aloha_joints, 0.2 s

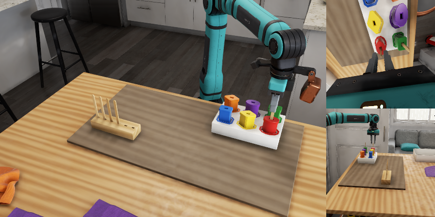R joints -51 -3 95 0 88 -52, 414 439 1038, 0 0 -100, -98 -22 0, 18. Camera 1287 686 1652, -62 -52 -59, -62 78 -4
[-0.893, -0.057, 1.660, 0.002, 1.537, -0.899, 0.17]

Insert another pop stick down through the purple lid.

[-0.821, -0.074, 1.603, 0.003, 1.612, -0.970, 0.27]
